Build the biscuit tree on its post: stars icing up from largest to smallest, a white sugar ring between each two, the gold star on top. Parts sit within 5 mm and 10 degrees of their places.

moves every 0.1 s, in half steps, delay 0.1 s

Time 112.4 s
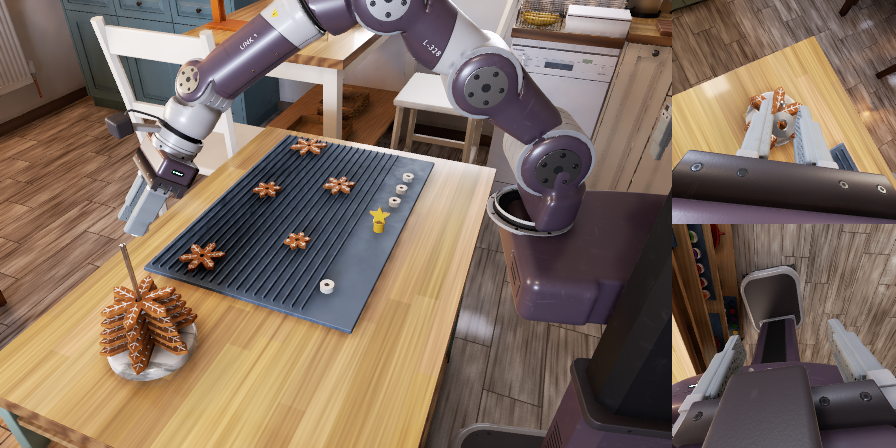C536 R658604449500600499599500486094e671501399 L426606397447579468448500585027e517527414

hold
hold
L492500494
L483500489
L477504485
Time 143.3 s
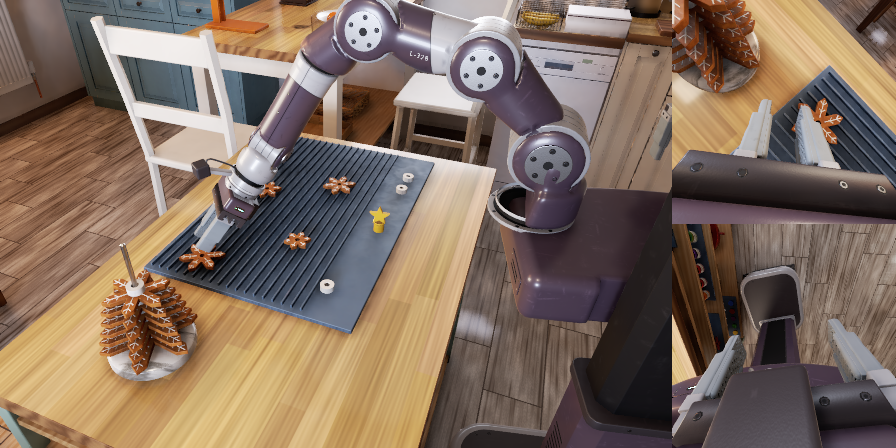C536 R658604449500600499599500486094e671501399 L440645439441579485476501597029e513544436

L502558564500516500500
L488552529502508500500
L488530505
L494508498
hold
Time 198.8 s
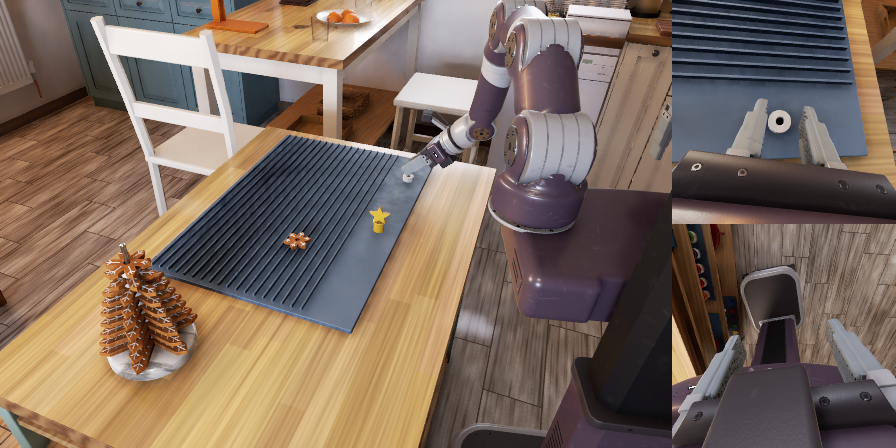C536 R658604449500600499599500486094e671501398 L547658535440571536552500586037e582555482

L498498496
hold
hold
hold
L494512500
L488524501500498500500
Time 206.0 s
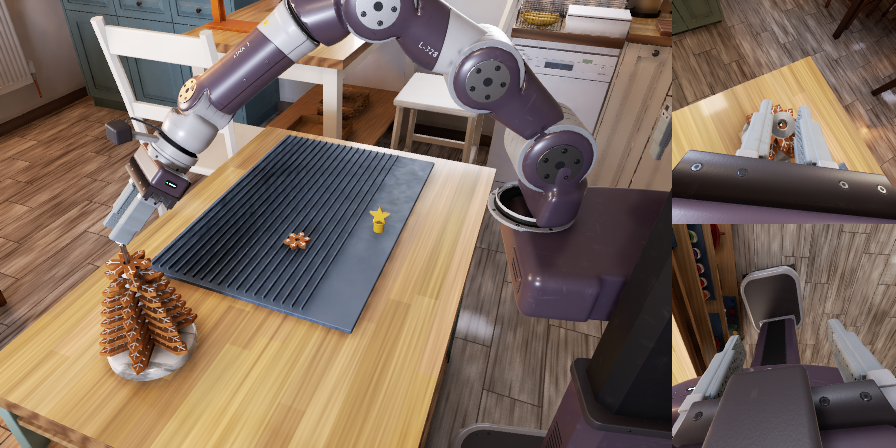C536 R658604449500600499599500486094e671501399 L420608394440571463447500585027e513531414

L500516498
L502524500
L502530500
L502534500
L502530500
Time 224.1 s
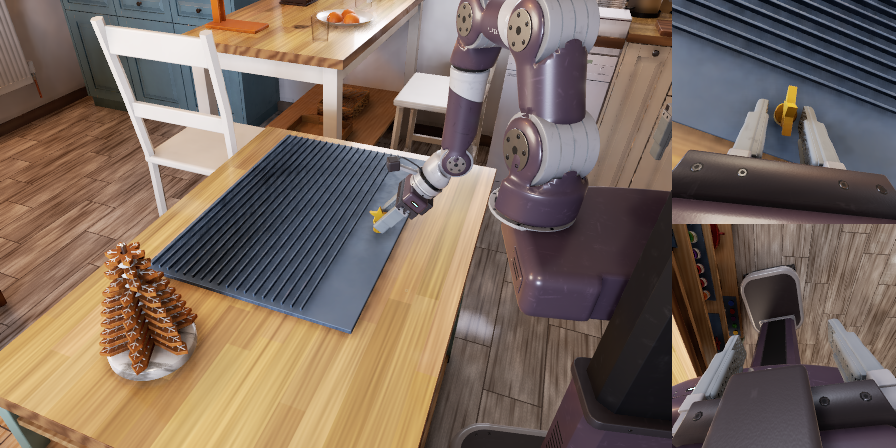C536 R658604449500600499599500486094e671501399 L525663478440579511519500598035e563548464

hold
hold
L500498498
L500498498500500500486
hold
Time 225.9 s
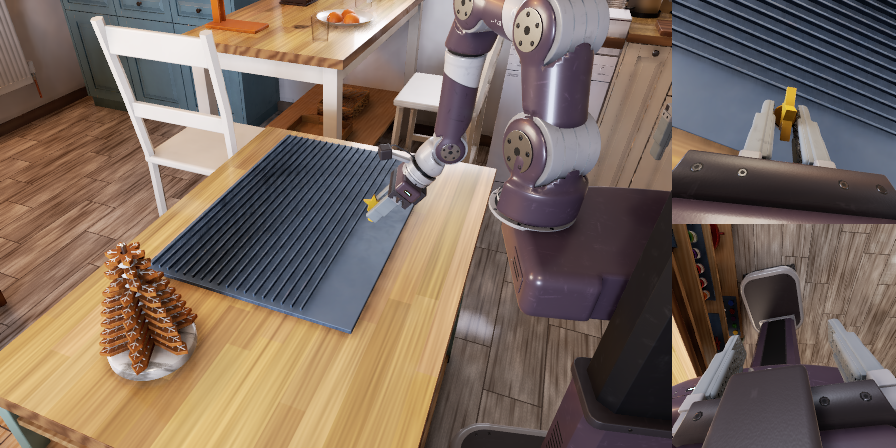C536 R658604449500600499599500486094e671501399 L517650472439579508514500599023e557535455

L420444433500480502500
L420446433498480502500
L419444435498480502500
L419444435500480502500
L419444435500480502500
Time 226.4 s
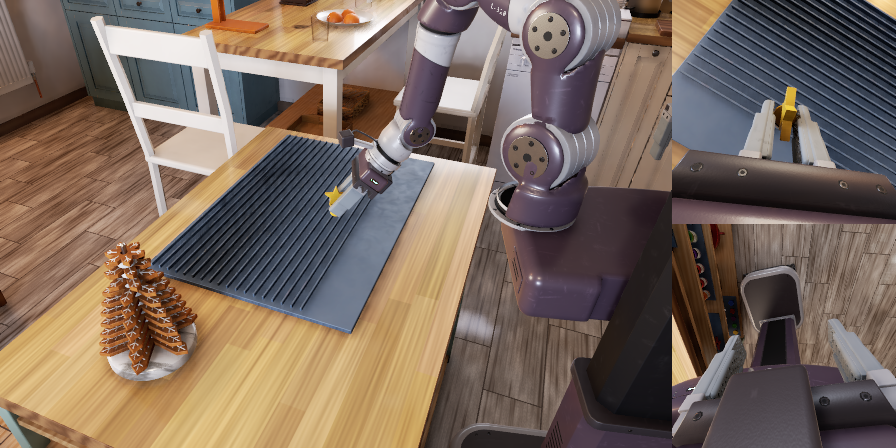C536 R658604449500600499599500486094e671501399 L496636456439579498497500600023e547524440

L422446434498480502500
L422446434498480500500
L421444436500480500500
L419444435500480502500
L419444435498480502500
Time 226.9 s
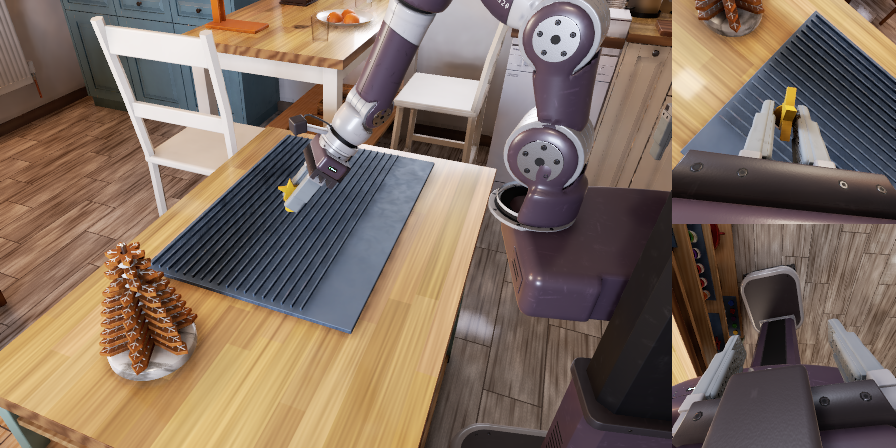C536 R658604449500600499599500486094e671501399 L476623439440579488480500598023e541516429

L419446435498480502500
L421448436500480502500
L420452433500482502500
L418460431500482500500
L414468431498482500500
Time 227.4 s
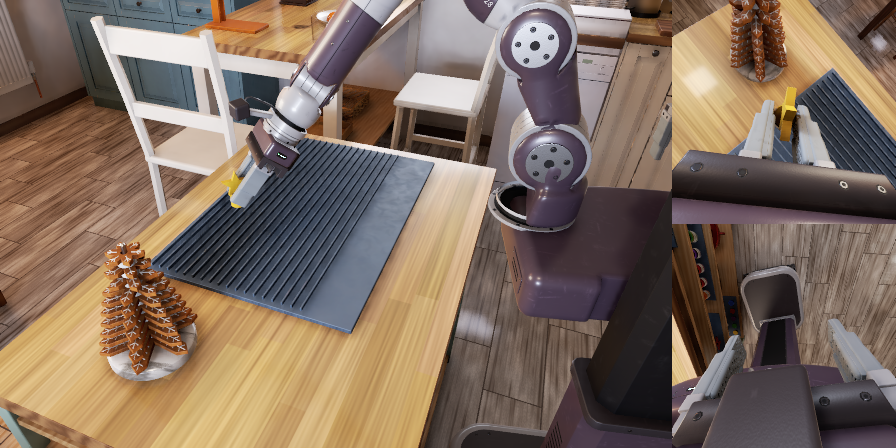C536 R658604449500600499599500486094e671501399 L455610423443579478464500593023e533514423

L412474431498482502500
L412482431500482502500
L416488433500484502500
L431494444500488502500
L448496457500490502500
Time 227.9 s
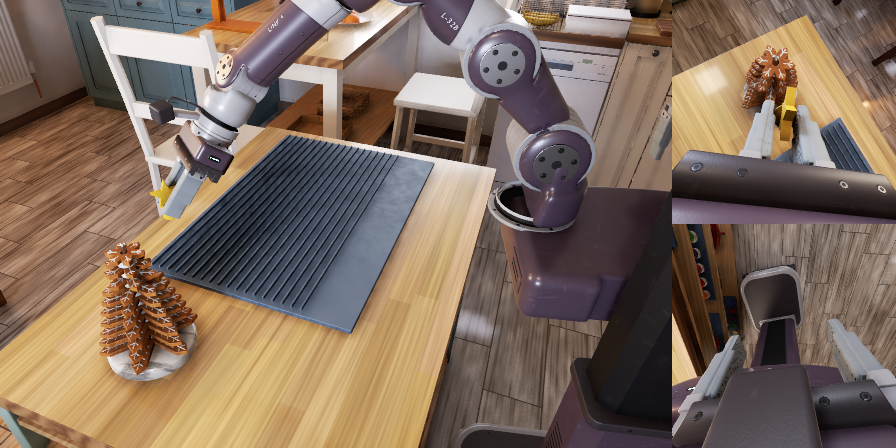C536 R658604449500600499599500486094e671501399 L432606405447579470450500587023e520523417

L473498476
L492498494498498502500
hold
hold
L502498500
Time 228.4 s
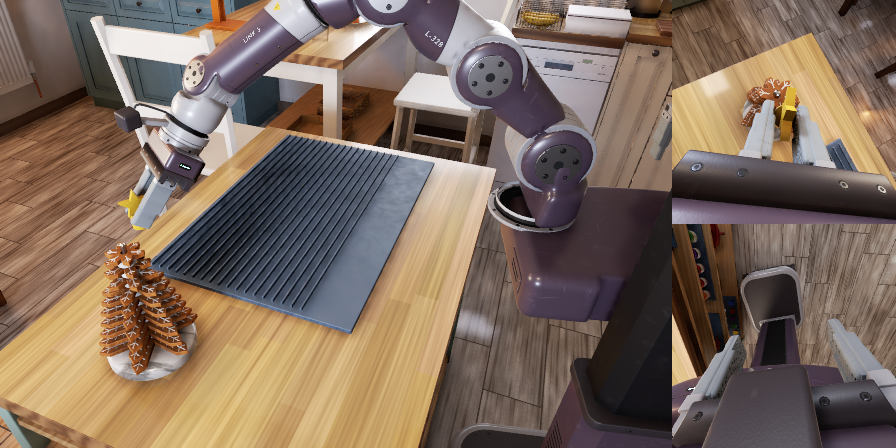C536 R658604449500600499599500486094e671501399 L427606401448579467447500585023e517525416

hold
L496500494
L489502485
L483504477500500498500
L479504475498500498500
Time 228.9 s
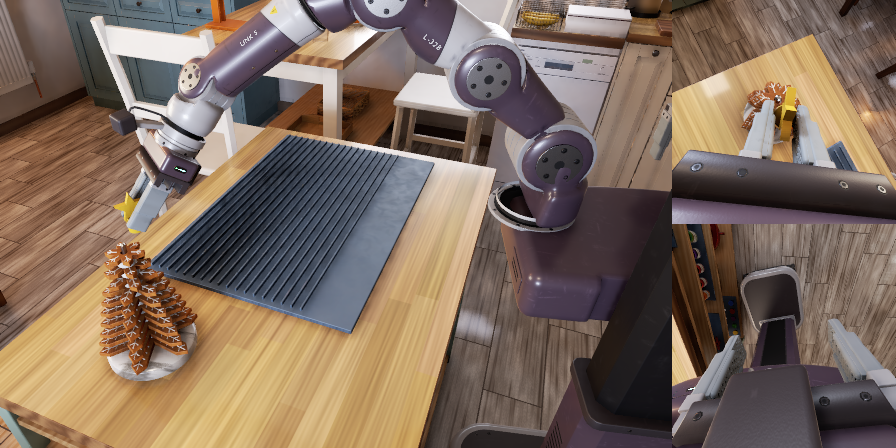C536 R658604449500600499599500486094e671501399 L425607398448579467447500585023e515527415

L481506477
L487508481
L495510490500500500500
L498514496
L502516500
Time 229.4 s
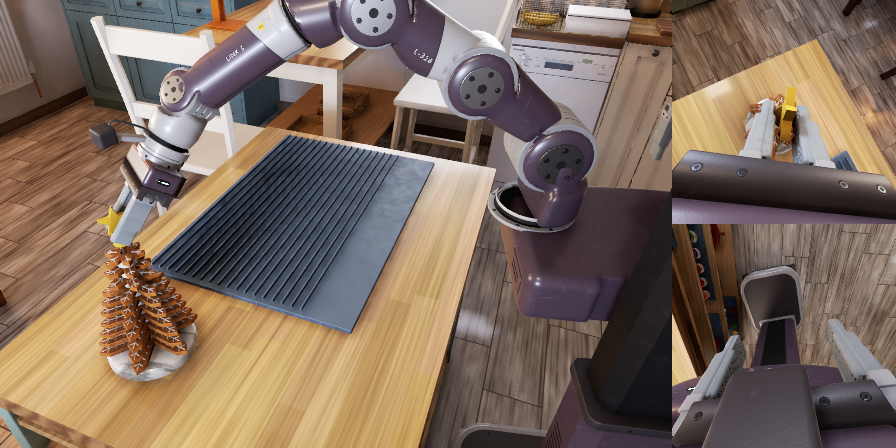C536 R658604449500600499599500486094e671501399 L421610394449579467447502585023e512532413

L502520500
L502516500
L502510500
L504502500500500500513
L504500502
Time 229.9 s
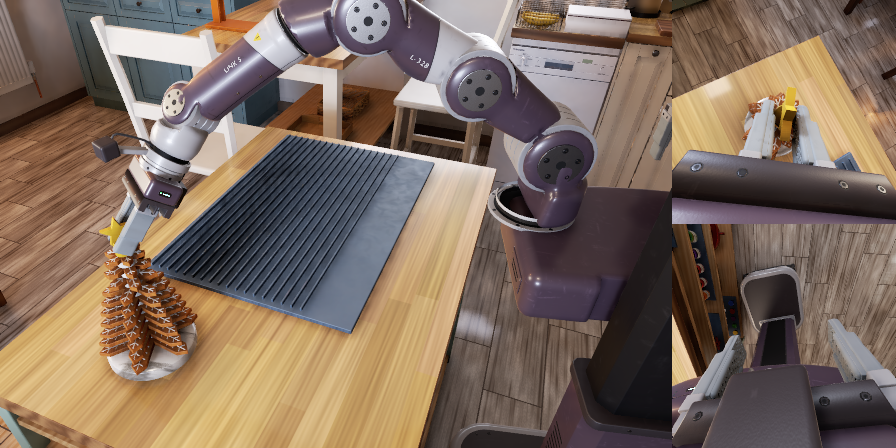C536 R658604449500600499599500486094e671501399 L421614394449579467447502585023e511533413

hold
L502498500
hold
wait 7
L504498502
hold
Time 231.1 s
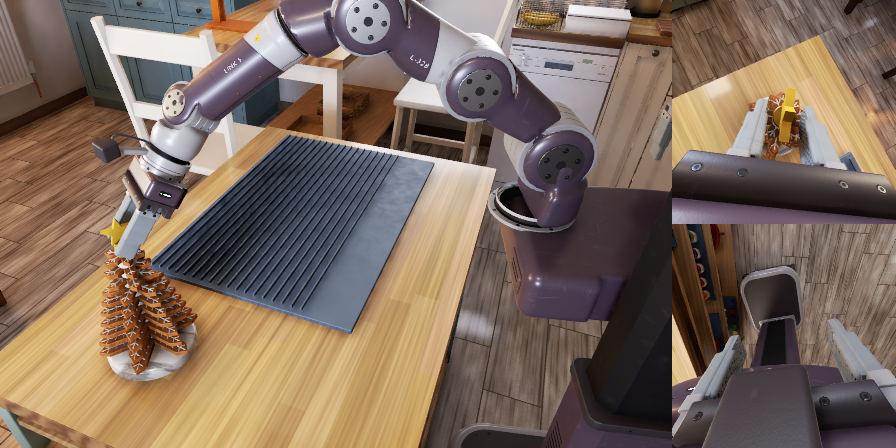C536 R658604449500600499599500486094e671501399 L421614394449579467447502585036e511533413

hold
hold
L516486509500500500508
L529472518500500500509
L546462531
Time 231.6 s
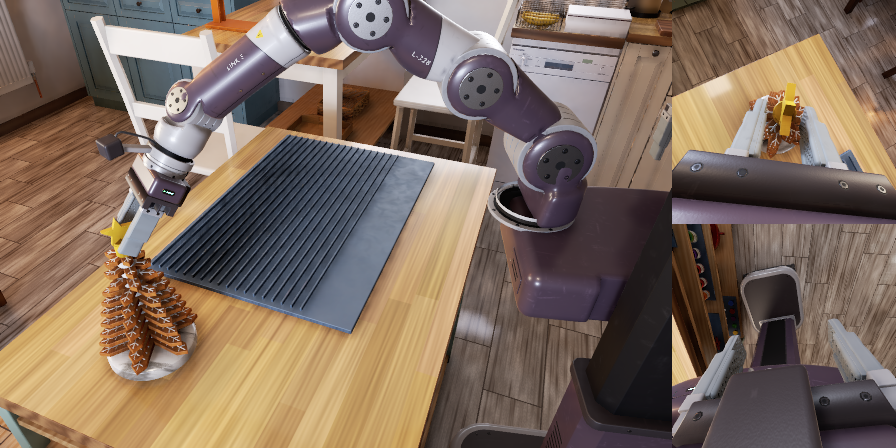C536 R658604449500600499599500486094e671501399 L424611396449579467447502585045e513530414

L560460539
L570460544
L570464544
L558472537
L543480528
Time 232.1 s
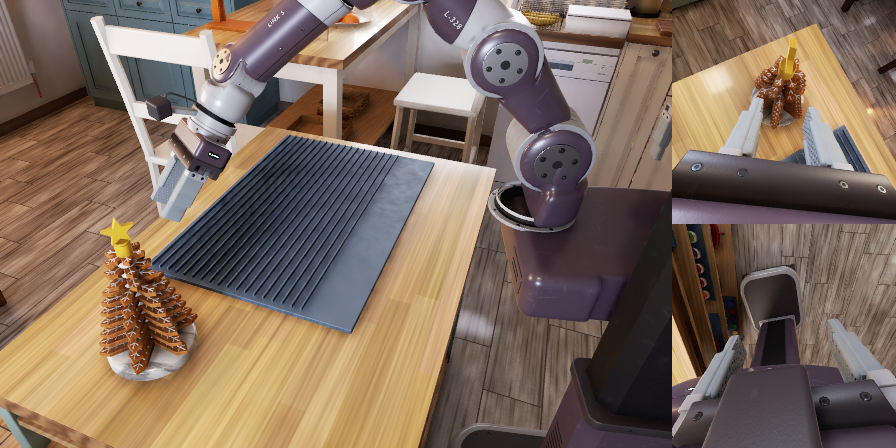C536 R658604449500600499599500486094e671501399 L440602406449579467447502585045e526517418

L523490515
hold
hold
hold
L504496500
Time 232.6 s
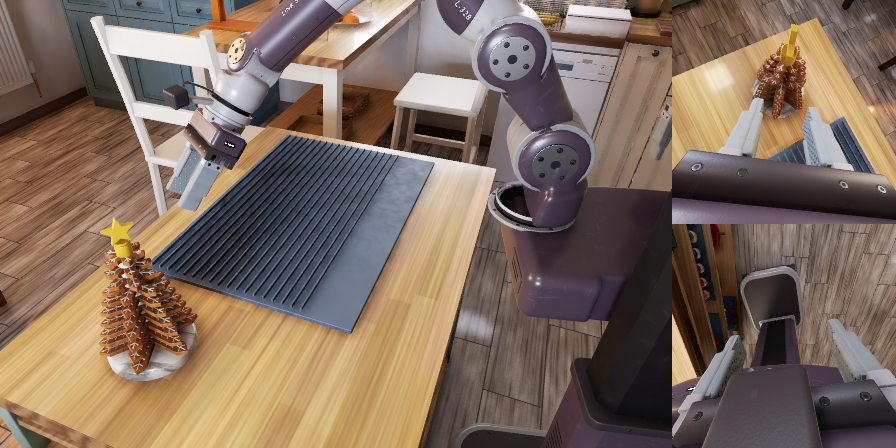C536 R658604449500600499599500486094e671501399 L442601408449579467447502585045e528516419

L504496500
hold
hold
hold
hold
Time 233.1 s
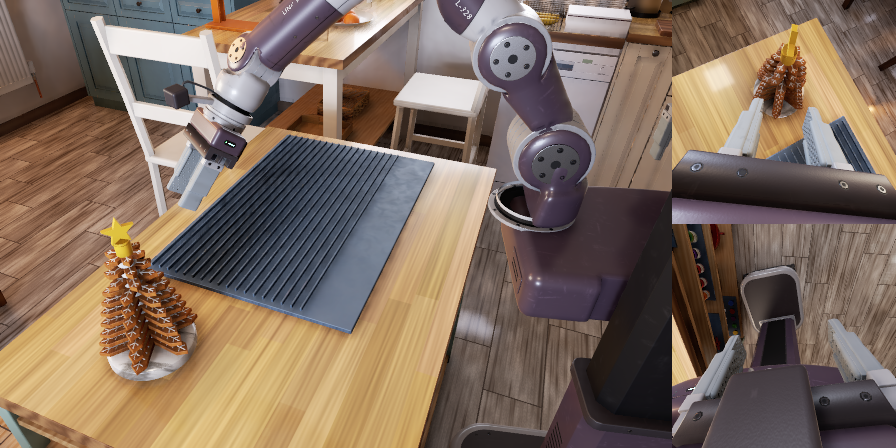C536 R658604449500600499599500486094e671501399 L442601408449579467447502585045e528516419

hold
hold
hold
hold
hold
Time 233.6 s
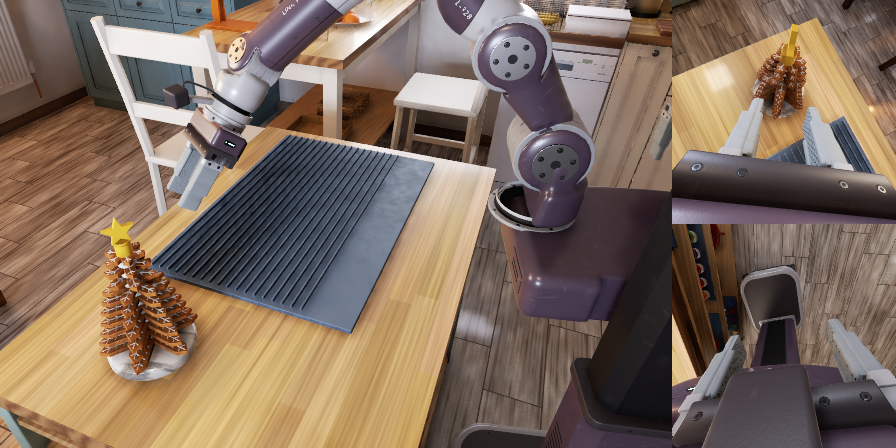C536 R658604449500600499599500486094e671501399 L442601408449579467447502585045e528516419

done
